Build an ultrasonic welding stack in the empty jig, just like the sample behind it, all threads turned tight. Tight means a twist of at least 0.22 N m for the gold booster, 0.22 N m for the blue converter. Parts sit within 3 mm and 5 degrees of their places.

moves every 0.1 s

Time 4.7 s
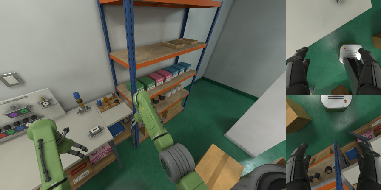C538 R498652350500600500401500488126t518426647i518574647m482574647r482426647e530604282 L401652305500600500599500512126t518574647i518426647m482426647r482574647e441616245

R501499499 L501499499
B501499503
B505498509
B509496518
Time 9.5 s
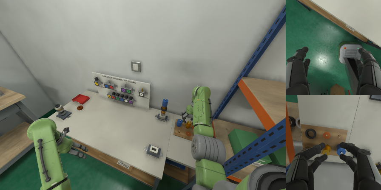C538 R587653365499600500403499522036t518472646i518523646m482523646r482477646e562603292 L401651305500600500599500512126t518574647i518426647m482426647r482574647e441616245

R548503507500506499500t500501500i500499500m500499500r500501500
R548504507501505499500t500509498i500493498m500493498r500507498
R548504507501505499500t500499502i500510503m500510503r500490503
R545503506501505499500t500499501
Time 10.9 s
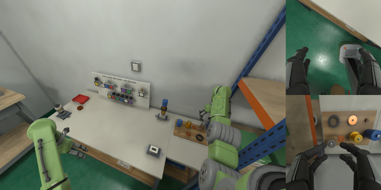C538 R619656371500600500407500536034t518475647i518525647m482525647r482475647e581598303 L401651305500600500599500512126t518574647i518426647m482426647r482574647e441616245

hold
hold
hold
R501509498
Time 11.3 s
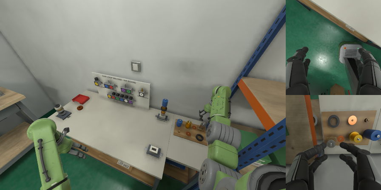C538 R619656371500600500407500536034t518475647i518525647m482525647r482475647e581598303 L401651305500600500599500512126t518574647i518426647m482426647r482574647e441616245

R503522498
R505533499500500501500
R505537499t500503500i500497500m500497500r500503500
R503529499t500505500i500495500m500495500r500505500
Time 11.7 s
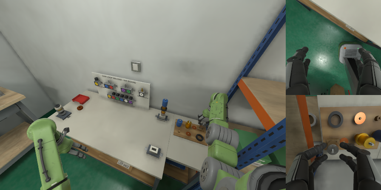C538 R621671370499600499407500535032t518476647i518524647m482524647r482476647e582603304 L401651305500600500599500512126t518574647i518426647m482426647r482574647e441616244

R501517498t500505500
R499506499t500505500i500495500m500495500r500505500
Rt500505500i500495500m500495500r500505500
R499498499t500505500i500495500m500495500r500505500
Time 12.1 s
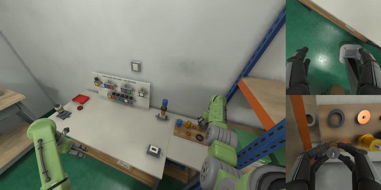C538 R621674371500600500407500536019t518483647i518518647m482518647r482482647e583605304 L401651305500600500599500512126t518574647i518426647m482426647r482574647e441616245

Rt500505500i500495500m500495500r500501500
Rt500503500i500495500m500499500r500499500
Rt500501500i500499500m500499500r500502500
R499498498t500504499i500495498m500494498r500508498
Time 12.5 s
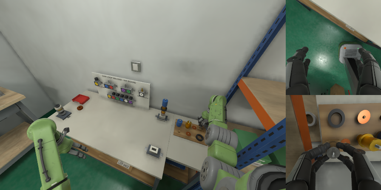C538 R621674371500600500407500536015t518484647i518515647m482517647r482482647e583605304 L401651305500600500599500512126t518574647i518426647m482426647r482574647e441616245

R499492498t500507497i500491496m500489496r500512496
R499484499r500510496
R498470498t500507497i500490496m500489496
R493459496501500500500m500488495r500510496
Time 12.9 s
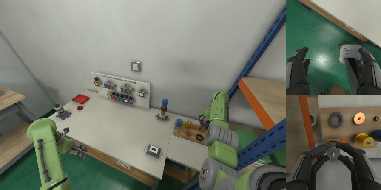C539 R621665370500600500407500536012t519487646i518514646m482515647r482484646e582603303 L401651305500600500599500512126t518574647i518426647m482426647r482574647e441616244

R479460490502500500500t500507497i500489495r500512495
R465470483502500500500t499508497i500488495m500487495r500513495
R456480479502500500500
R453487478502500501500
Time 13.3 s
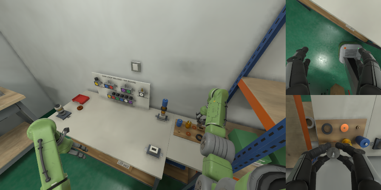C538 R606654363500600505407499536010t519487646i518513646m482515646r482484646e573606294 L401651305500600500599500512126t518574647i518426647m482426647r482574647e441616245

R452493478501500501500
R452496478501500501500e473507471 Le499501501
R452499477502500501500
R453500477502500501500
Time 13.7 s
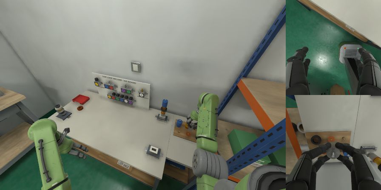C538 R585654354500600508407497536010t519487646i518513646m482515646r482484646e562612281 L401652305500600500599500512126t518574647i518426647m482426647r482574647e441617245

R452502477501500501500
R452502477501500501500
R452503477502500501500
R453504478502500500500
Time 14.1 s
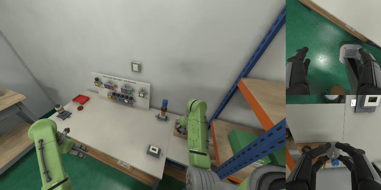C538 R565655345500599511407496536010t519487646i518513646m482515646r482484646e553617268 L401652305500600500599500512126t518574647i518426647m482426647r482574647e441617245

R453505478502500500500
R453505477502500501500
R453506477502500501500
R453507477502500501500
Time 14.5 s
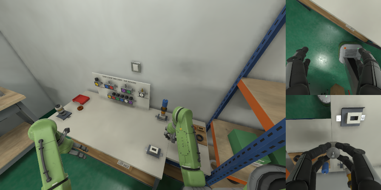C538 R545658336500599515407495536010t519487646i518513646m482515646r482484646e548623256 L401652305500600500599500512126t518574647i518426647m482426647r482574647e441617245

R453508478502500501500
R454509478
R457509479502500501500
R461509481
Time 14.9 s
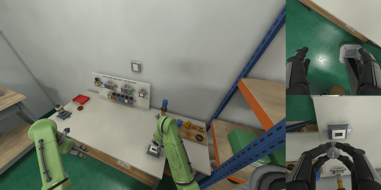C538 R525662327500598518407493536010t519487646i518513646m482515646r482484646e547628248 L401652305500600500599500512126t518574647i518426647m482426647r482574647e441617245

R472508486502499501500
R484506491
R493503495
R498500498
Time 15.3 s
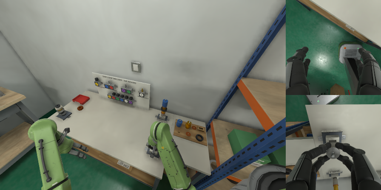C538 R519665324499598519407493535010t519487646i518513646m482515646r482484646e547630245 L401652305500600500599500512126t518574647i518426647m482426647r482574647e441617245

R500499499500500501500
hold
hold
R500501499500501499500
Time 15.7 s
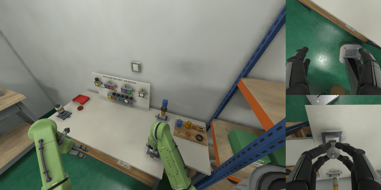C538 R519665324499598519407492535010t519487646i518513646m482515646r482484646e547630245 L401652305500600500599500512126t518574647i518426647m482426647r482574647e441617245

R500504499
R500504499500500499500
R501503498
R501502497
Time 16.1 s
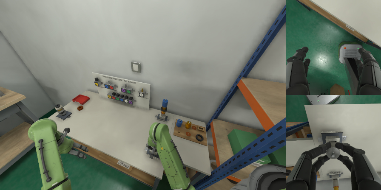C538 R519667324500598519407493536010t519487646i518513646m482515646r482484646e547631245 L401652305500600500599500512126t518574647i518426647m482426647r482574647e441617245

R501501497
R501501501496500500500
R501502505491500499500
R500503508488500499500
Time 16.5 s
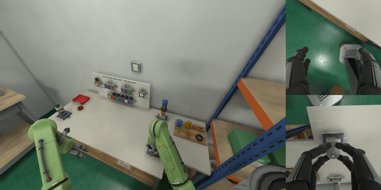C538 R519668325501599510407498536010t519487646i518513646m482515646r482484646e546630249 L401652305500600500599500512126t518574647i518426647m482426647r482574647e441617245

R499503509487500500500
R499501505492500500500
hold
hold
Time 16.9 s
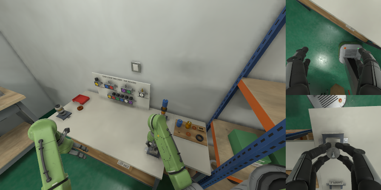C538 R519669326502600500407501536010t519487646i518513646m482515646r482484646e543626256 L401652305500600500599500512126t518574647i518426647m482426647r482574647e441617245

hold
hold
R501499500
hold
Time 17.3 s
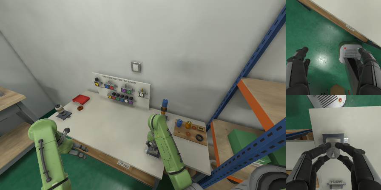C538 R519669327502600501407501536009t519487646i518513646m482515646r482484646e543626256 L401652305500600500599500512126t518574647i518426647m482426647r482574647e441617245

R501499499
hold
hold
R501504499
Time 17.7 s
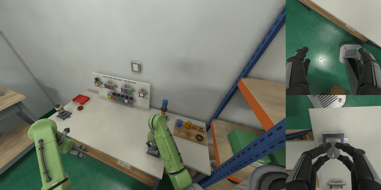C538 R519669327501600501407501536009t519487646i518513646m482515646r482484646e543626256 L401652305500600500599500512126t518574647i518426647m482426647r482574647e441617245

R501509499
R500510499
R500508499
R501505499t500503498i500494497m500492496r500509496
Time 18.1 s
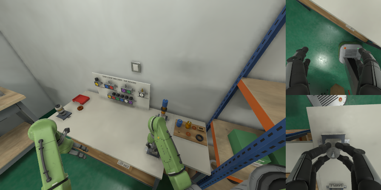C538 R519674326502600500407501536009t519487646i518513646m482515646r482484646e544629256 L401652305500600500599500512126t518574647i518426647m482426647r482574647e441617245

R501502499t500496500i500503500m500500499r500500499
Rt500491501i500509501m500506500r500495500
Rt499491501i500509502m500507501r500494501
Rt499492501i500509501m500507501r500494501
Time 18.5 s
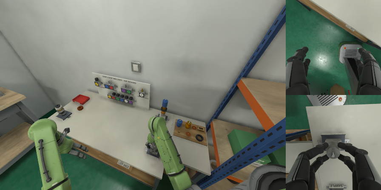C538 R519674327501600501407501536026t519479647i518520647m482520646r482480647e544629256 L401652305500600500599500512126t518574647i518426647m482426647r482574647e441617245

Rt500497500i500504500m500504500r500497500
Ri500501500m500501500r500499500
Rt500501500
hold
hold
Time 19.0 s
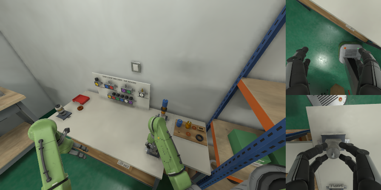C538 R519674327501600501407501536029t518478647i518523647m482522647r482478647e544629256 L401652305500600500599500512126t518574647i518426647m482426647r482574647e441617245

R500493499t500498500i500501500m500502500r500498500
R501484499t500498500
R506473501
R513466504i500501500
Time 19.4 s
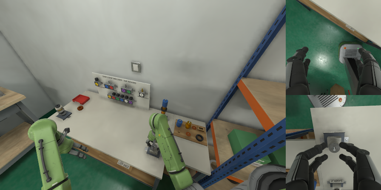C538 R521665327501600501407501536032t518476647i518523647m482524647r482476647e544626256 L401652305500600500599500512126t518574647i518426647m482426647r482574647e441617245

R526473510
R538484516
R544494520e505498515
R546500520500500500500
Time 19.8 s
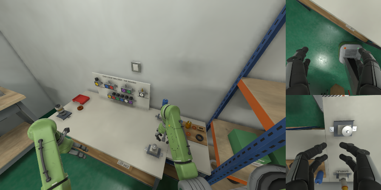C538 R537659335501600500407501536032t518476647i518524647m482524647r482476647e545620261 L401652305500600500599500512126t518574647i518426647m482426647r482574647e441616245

R546505519
R546506519500500500500
R545509518e511499517
R544510518e512499518
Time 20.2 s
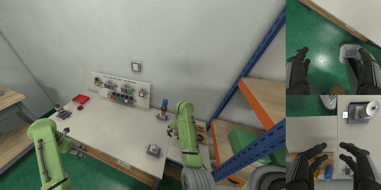C538 R557662343500600499407500536032t518476647i518524647m482524647r482476647e549620268 L401652305500600500599500512126t518574647i518426647m482426647r482574647e441617245

R544511519501499500500e513500520
R544513519
R544514519
R543514519
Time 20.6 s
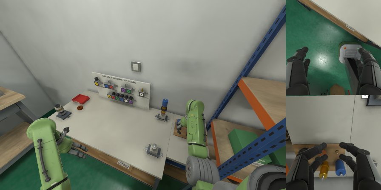C538 R576668352499600499406499535032t518476647i518524647m482524647r482476647e556620278 L401651305500600500599500512126t518574647i518426647m482426647r482574647e441616245

R540513517
R536512515
R526509511
R516506507
